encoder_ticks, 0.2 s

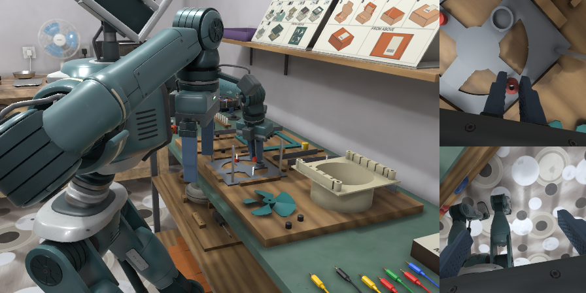R joints 113 68 -75 126 -60 112 -114, 300 -268 1099, 0 0 -100, 0 -100 0, 110. L joints 60 75 -64 131 -105 97 115, 345 319 893, 7 14 -99, 88 -48 0, 17. Torso joints 352. Base. Camera 441 -858 1333, -17 93 -33, 98 18 1
3334,2824,1189,3487,1366,3327,745,110,2735,2898,1321,3543,848,3152,3362,17,352,0,0,2048

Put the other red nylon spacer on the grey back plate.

3337,2823,1190,3485,1369,3330,746,110,2771,2899,1270,3556,842,3129,3355,0,350,0,0,2048
